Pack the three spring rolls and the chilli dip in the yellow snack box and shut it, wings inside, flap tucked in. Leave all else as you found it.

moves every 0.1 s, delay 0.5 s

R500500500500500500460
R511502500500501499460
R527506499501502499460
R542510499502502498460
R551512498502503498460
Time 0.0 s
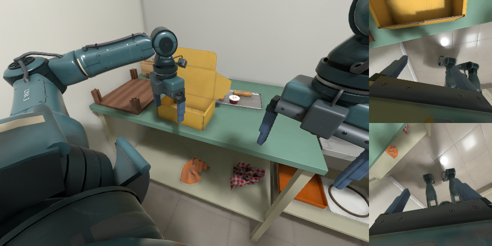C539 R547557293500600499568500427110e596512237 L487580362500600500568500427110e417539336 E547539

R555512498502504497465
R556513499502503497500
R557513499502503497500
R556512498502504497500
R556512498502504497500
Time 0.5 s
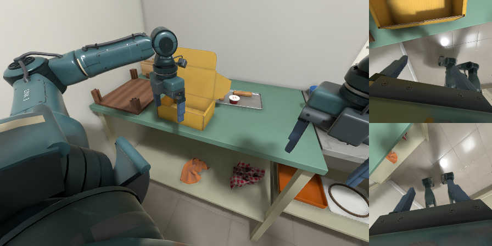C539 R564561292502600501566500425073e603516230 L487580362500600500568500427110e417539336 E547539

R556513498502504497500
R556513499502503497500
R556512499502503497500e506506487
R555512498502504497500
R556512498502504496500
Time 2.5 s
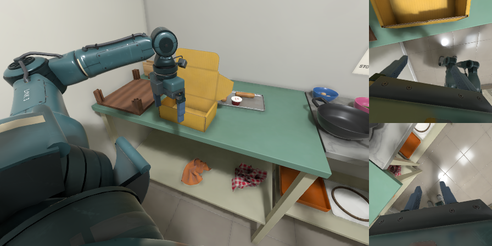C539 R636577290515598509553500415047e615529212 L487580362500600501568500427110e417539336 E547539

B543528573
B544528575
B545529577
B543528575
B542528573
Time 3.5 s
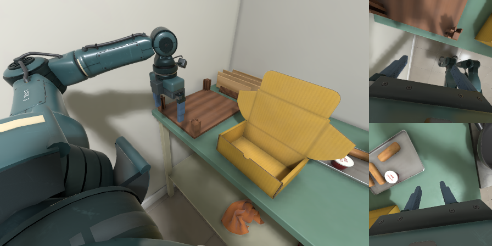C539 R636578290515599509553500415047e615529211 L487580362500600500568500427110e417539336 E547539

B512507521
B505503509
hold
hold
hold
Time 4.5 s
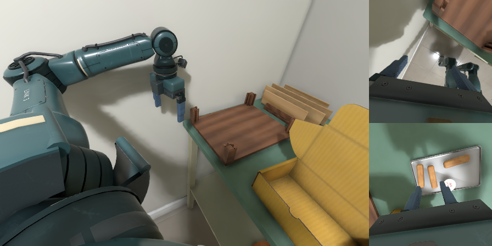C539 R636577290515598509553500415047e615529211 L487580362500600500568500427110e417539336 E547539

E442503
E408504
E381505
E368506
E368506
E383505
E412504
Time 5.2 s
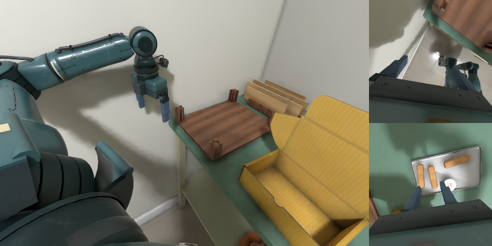C539 R625577309513598511565500424047e617529228 L468580359500600500578500437110e403539323 E539539

E448502
hold
hold
hold
hold
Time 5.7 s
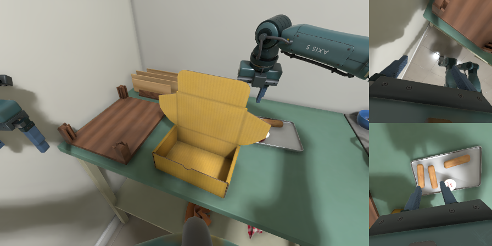C541 R542577372503598517599500485047e588528305 L390579307500600500600500503110e364538237 E498541

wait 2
R501516500500500500497
R502532500
R503544500500501500496
R503547500
R502542500500501501497
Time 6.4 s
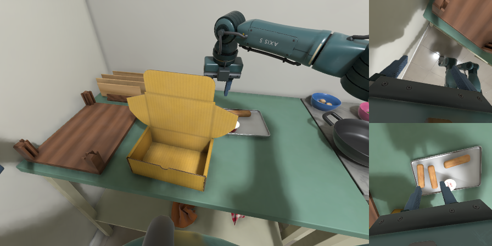C541 R530577375501598517600500493047e581528313 L384579297500600500599500512110e364538226 E493541

R501533501
R501526501500500500497
R500521501
R500512501500500500497
hold
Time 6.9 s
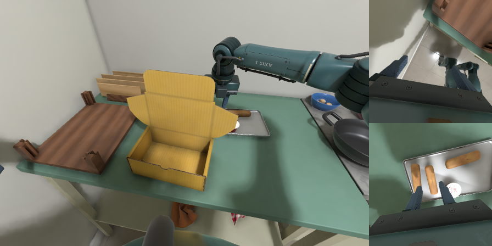C541 R531596375502599517600500492039e583538313 L384579297500600500599500512110e364538226 E493541

R500500500501500500497
hold
R500500500500500500497
hold
hold
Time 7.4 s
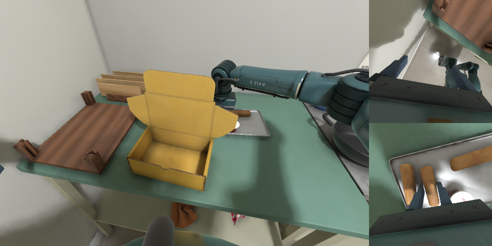C541 R531607375501599517600500492033e582542313 L384579297500600500599500512110e364538226 E493541

R500499500500500500497
hold
R500500500
hold
hold
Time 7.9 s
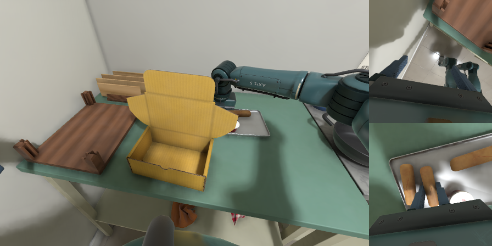C541 R531607375501598517600500492027e583542313 L384579297500600500599500512110e364538226 E493541

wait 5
R500497500
R501484498
R503469496
R512461490500501500500
R523459484500502500500
R530459481500502500500
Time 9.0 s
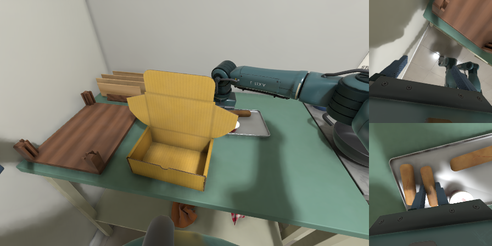C541 R531607375501598517600500492025e583542313 L384579297500600500599500512110e364538226 E493541

R531461480499502500500
R531462479499502500500
R530462478500502500500
R526464472500503500500e526486477
R518468466499503500500e522487478
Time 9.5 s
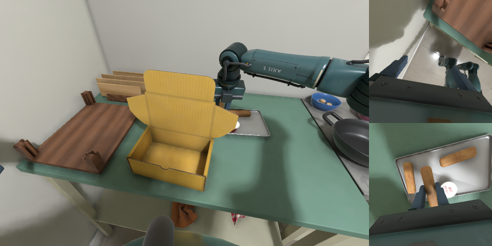C541 R538589370502598518600500490025e593533308 L384579297500600500599500512110e364538226 E493541

R503476458499502500500e517491482
R489485453499502500500e511493487
R482491451499503500500
R479494451
R478494451499502500500
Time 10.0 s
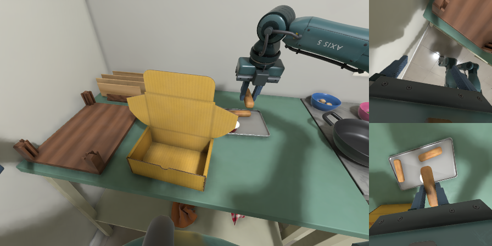C541 R553569357502598518599500486025e607526296 L384579297500600500599500512110e364538226 E493541

R477495451499502500500
R475497452500502500500
R472501456499502500500e486484508
R465513473499503501500
R460525492499503501500
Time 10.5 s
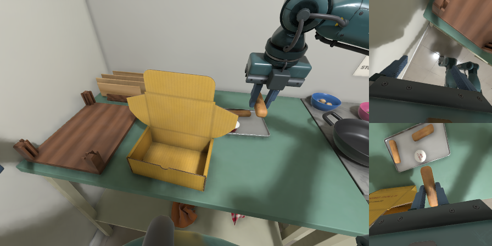C541 R548562334503598517598500482025e611524292 L384579297500600500599500512110e364538226 E493541

R459532507499502500500
R460534515499502500500
R461534517500502501500
R463533517500502501500
R469528515
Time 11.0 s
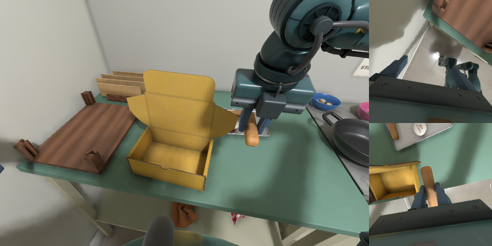C541 R531564312504598518597500477025e601518299 L384579298500600500599500512110e364538226 E493541

R477520512501501500500
R487511507
R495504502500500501500
hold
hold
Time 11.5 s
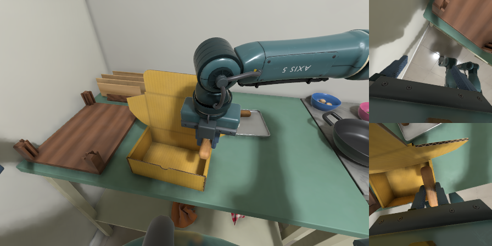C541 R513580319505599516596499474025e584522310 L384579297500600500599500512110e364538226 E493541

R501512499
R502526498e500510502
R502535498e498514503
R500536499
R500531500
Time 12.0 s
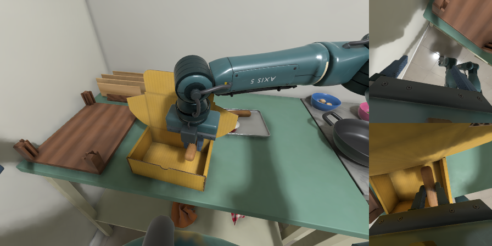C541 R506586322505599516596500473025e578525313 L384579297500600500599500512110e364538226 E493541

R500523500
R503514499
R505508499500500500507
R504504499
hold
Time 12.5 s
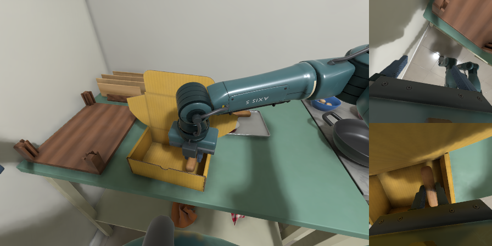C541 R507601321505599516596500473025e577533315 L384579297500600500599500512110e364538226 E493541

hold
hold
hold
R500483500
R500466500
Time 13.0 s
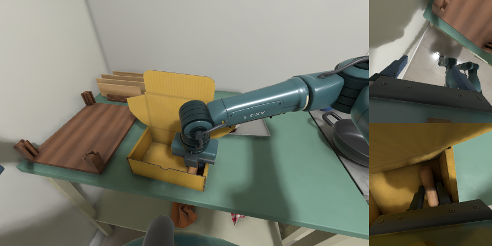C541 R508607321505599517596500473032e578536315 L384579297500600500599500512110e364538226 E493541

R501454500
R504450500500500500513
R515452500
R527455499e528478483
R535458498e533482479
R536460498e533485477
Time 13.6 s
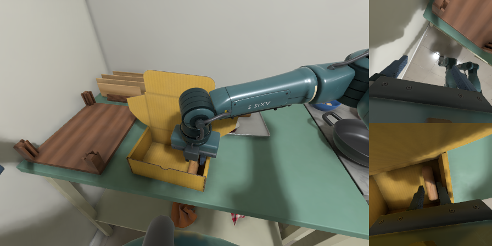C541 R508595321504599517596500473032e580529314 L384579297500600500599500512110e364538226 E493541

R536461500
R536462503
R534471517500500499500
R529483533
R522495546
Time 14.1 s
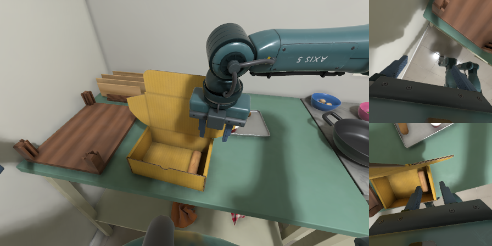C541 R520572320504598517596501473045e591520307 L384579297500600500599500512110e364538226 E493541

R515504551
R512508553
R510510552e488504511
R507513552e484503513
R502517551
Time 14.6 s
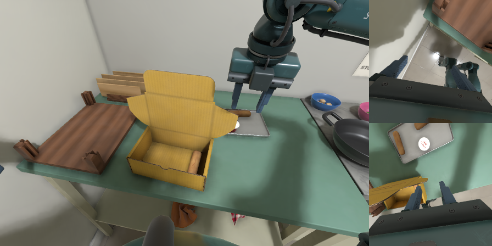C541 R539557332504599516596500473045e604519297 L384579297500600500599500512110e364538226 E493541

R489525542501499499500
R477533533
R469537525
R465538520
R463539518
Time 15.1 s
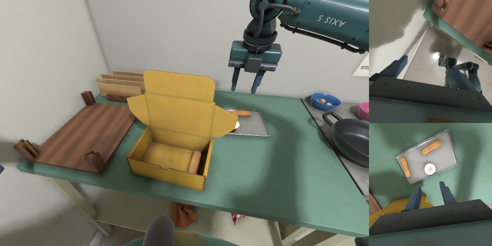C541 R544562358504599516596500473045e599521302 L384579297500600500599500512110e364538226 E493541

R464538517
R470533514
R478524511
R487513506
hold
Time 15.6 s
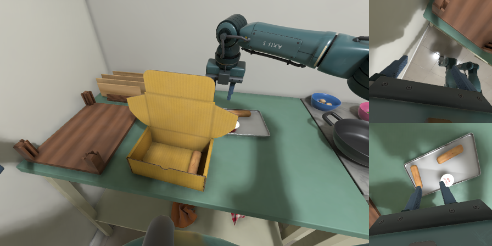C541 R529582374505599516597499474045e580530314 L384579297500600500599500512110e364538226 E493541

hold
hold
hold
R501510501500499500497
R501520502500499500496
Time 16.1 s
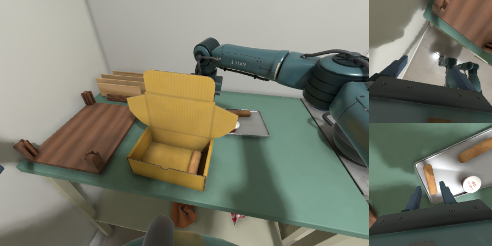C541 R519593379505599516597500474045e569535317 L384579297500600500599500512110e364538226 E493541

R501523502
R500520502500500500497
R500517502
R500515501500500500497
R500509501
